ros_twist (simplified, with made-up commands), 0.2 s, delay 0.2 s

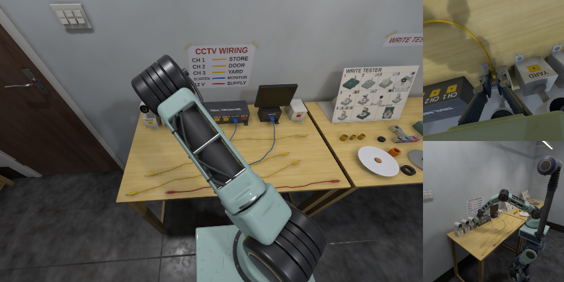R 670 226 58, 42 0 -91, 1 100 1, 11. Base. Camera -5 130 739, 62 -4 -78, -7 -100 0

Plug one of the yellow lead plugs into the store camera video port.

twist: {linear: {x: 0.022, y: 0.004, z: 0.004}, angular: {x: 0.00, y: 0.00, z: 0.00}}
gripper: {position: 0.000}
cmd_vel: {linear: {x: 0.000, y: 0.000}, angular: {z: 0.00}}
